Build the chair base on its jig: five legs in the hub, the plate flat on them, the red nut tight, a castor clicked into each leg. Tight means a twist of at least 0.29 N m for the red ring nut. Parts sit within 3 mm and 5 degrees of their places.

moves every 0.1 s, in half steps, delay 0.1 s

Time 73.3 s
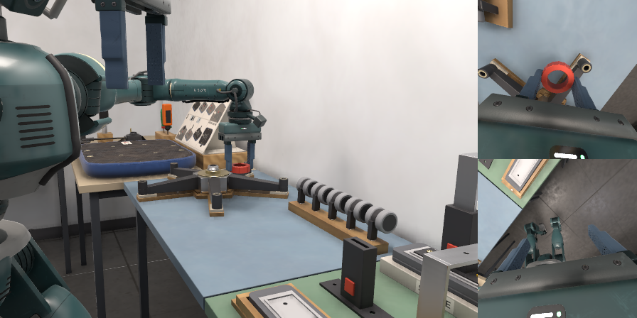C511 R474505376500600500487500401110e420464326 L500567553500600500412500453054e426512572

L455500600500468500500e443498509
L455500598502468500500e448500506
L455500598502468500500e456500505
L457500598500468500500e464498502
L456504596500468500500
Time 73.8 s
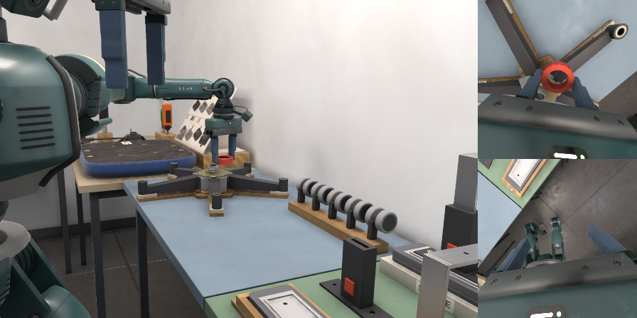C511 R474504376500600500487500401110e420464326 L488567580500600500430500428054e412512573

L466516578500474500500
L475528557502482500500
L488522528
hold
L500500500
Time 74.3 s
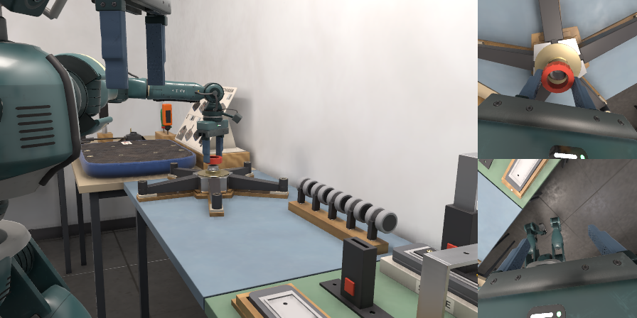C511 R474505376500600500487500401110e420464326 L481572596500600500444500417054e409511573

hold
hold
L499502496498498502500
L499504494
L499504496500500502500
L500504498
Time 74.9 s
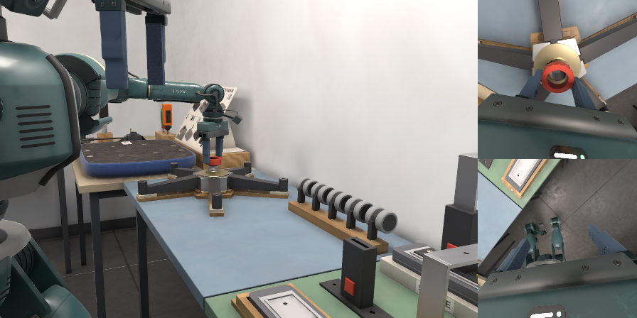C511 R474505376500600500487500401110e420464326 L481572595499600500444499417054e410511573

L500508498
L500512500
L500512500
L500512500
hold
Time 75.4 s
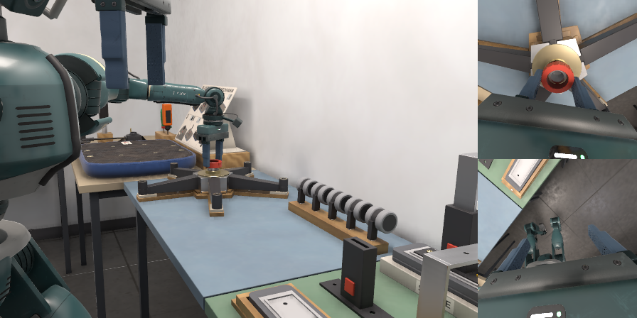C511 R474505376500600500487500401110e420464326 L480575595499600500444500417055e410511573

hold
hold
L500504500500544500500
L500504500498588500500
L502504500498604500500e502506502
L502504500500606500500
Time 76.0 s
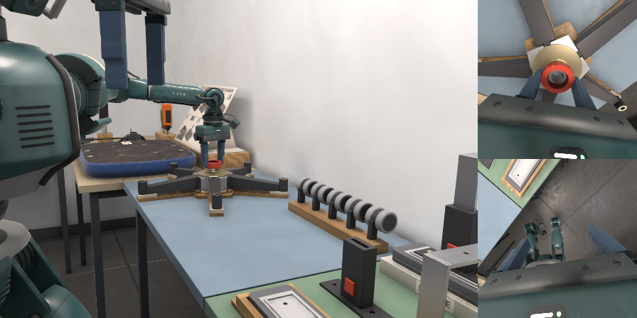C511 R474505376500600500487500401110e420464326 L481575595499600500421499438054e410511573

L502504500500608500500
L502504500498608500500
L502504498498606500500
L502504498500606500500
L502504498500608500500e498504500
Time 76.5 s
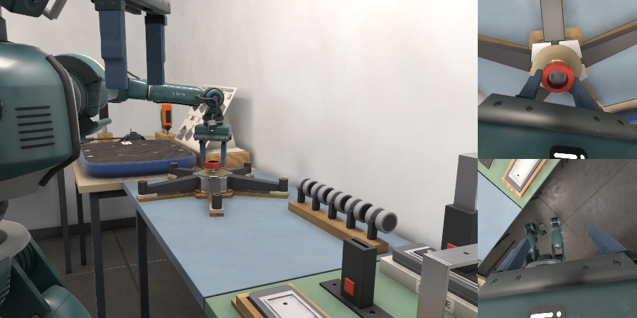C511 R474505376500600500487500401110e420464326 L481575595500600502408499540054e410511573

L500504498498608500500
L500504498498606500500
L500504498500606500500
L500504498500608500500e498504502
L500504498498606502500
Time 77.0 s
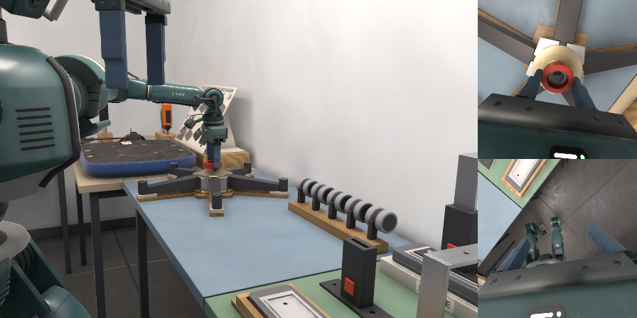C511 R474505376500600500487500401110e420464326 L481575595501600501483499599054e409511573

L500504498498606500500
L500504498498606500500
L498504498500606500500
L498504498498606500500e498506500
L498504498498606502500
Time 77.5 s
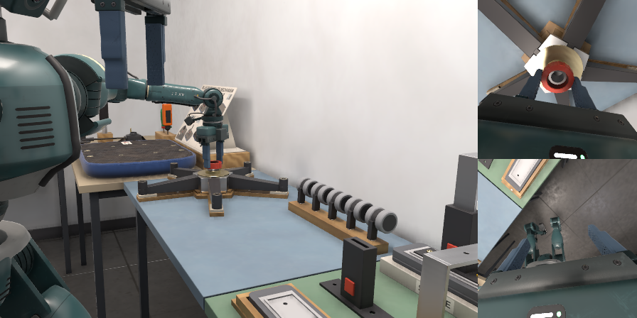C511 R474505376500600500487500401110e420464326 L481575594502600500573499569054e409511573

L498504498498606500500
L498504498498606500500
L498504498500606502500
L498504500500606502500e502504502
L498504500498606500500
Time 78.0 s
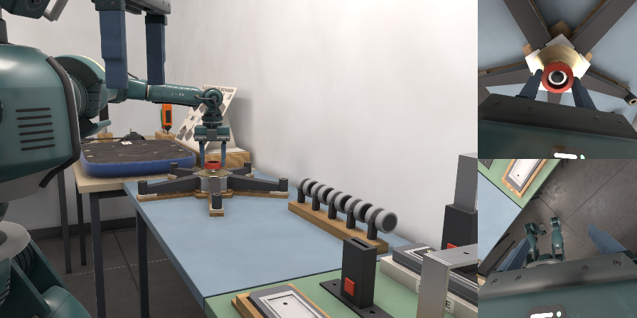C511 R474505376500600500487500401110e420464326 L481575594501600499598499478054e409511573

L498504500498608500500
L498504500500600502500
L498504500500562502500
L500504500500522500500
hold
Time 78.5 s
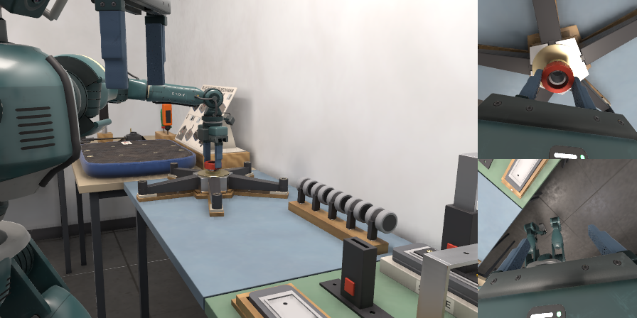C511 R474505376500600500487500401110e420464326 L481575594500600499555499417054e409511573

hold
L500504500500500502510
L500504500500500502509
hold
L500500500500500500500
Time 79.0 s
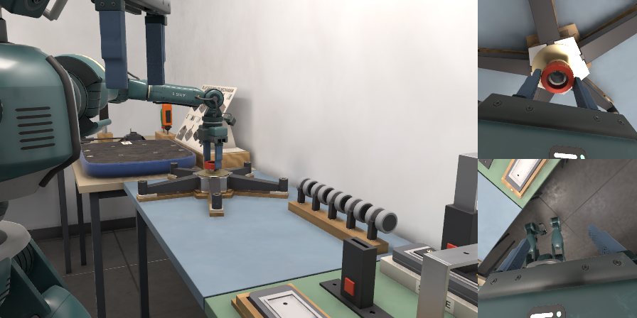C511 R474505376500600500487500401110e420464326 L481576594499600499554499416063e410511573

L500500500500492500500
L500500500500456500500e496504501
L500500500500418500500
L500500500500400500500
L500500500500396500500
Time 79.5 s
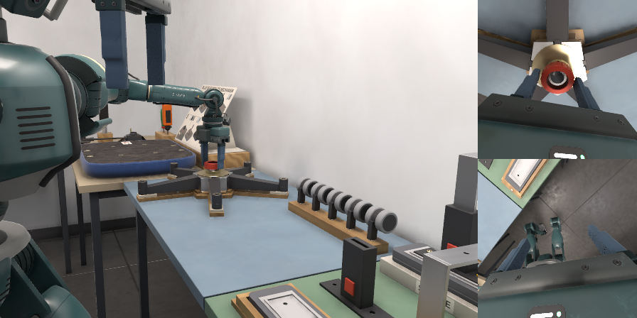C511 R474505376500600500487500401110e420464326 L480576594500600499583499445063e409511573

L500500500502394500500e496502501
L500500500502394500500
L502500500500394500500
L502500500500396500500
Re500498500 L500500500500396500500e498504500
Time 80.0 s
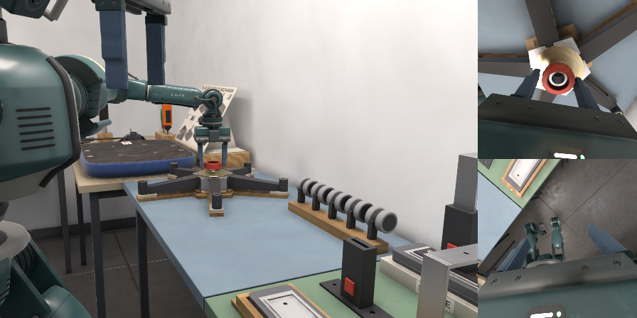C511 R474505376500600500487500401110e420464326 L481576594501600499592499539063e409511573

L500500500500396500500
L500500502500396500500
L500500500502396500500
L500500500502394500500e498504502
L500500500500396500500
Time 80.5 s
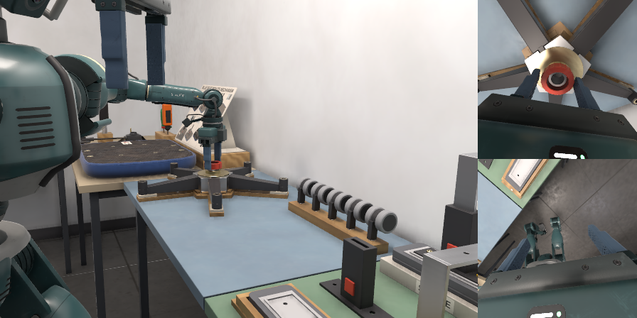C511 R474505376500600500487500401110e419464326 L481576594501600501519499598063e409511573

L502500500500396500500
L500500500500394500500
L500500500500396500500
L500500500500396500500e502504502
L500500500500394502500
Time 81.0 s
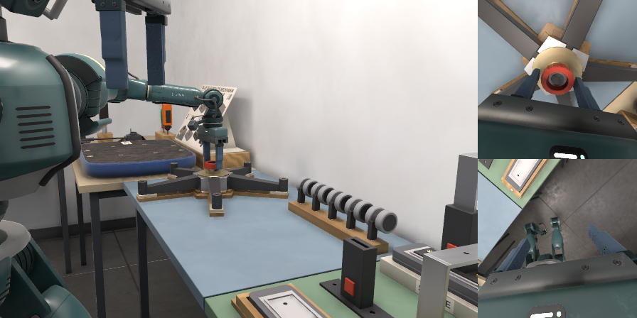C511 R474505376500600500487500401110e420464326 L481576595500600501429499570063e409511573

L500500500500396502500
L500500500500396500500
L500500500502396500500
L500500500502394500500e500504502
L500500500500402500500
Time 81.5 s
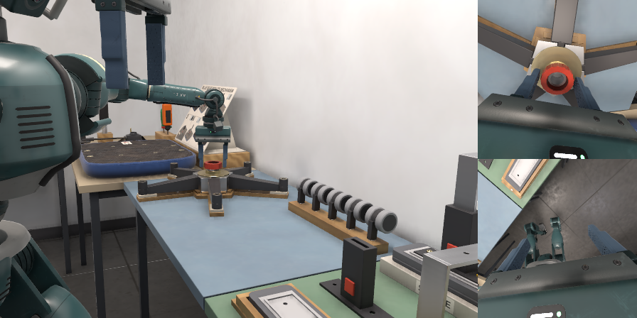C511 R474505376500600500487500401110e420464326 L481576595499600501402499480063e410511573

L500500500500438500500
hold
hold
L500500500500500500460
L500500500500500500460
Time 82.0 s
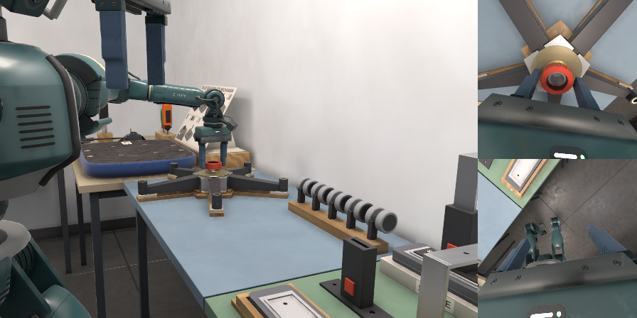C511 R474505376500600500487500401110e420464326 L481576595499600501416499446063e410511573

L500500500500500500460
L500500498500500500490
L500500498500508500490
L500500500498544500490
L500500500498582500500
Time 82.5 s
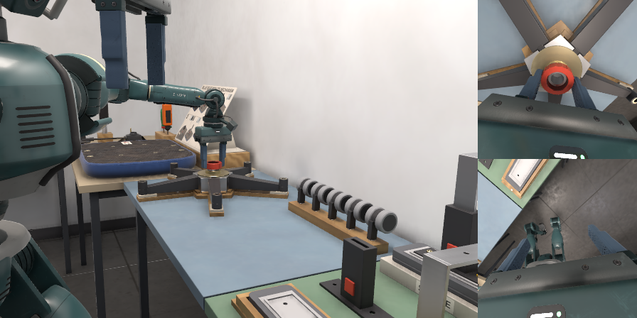C511 R474505376500600500487500401110e420464326 L481576595499600501413499451054e410511573

L500500500500602500500
L500500500500606500500e496502501
L500500500498604500500
L500500500498604500500
L500500500500606500500e498504502
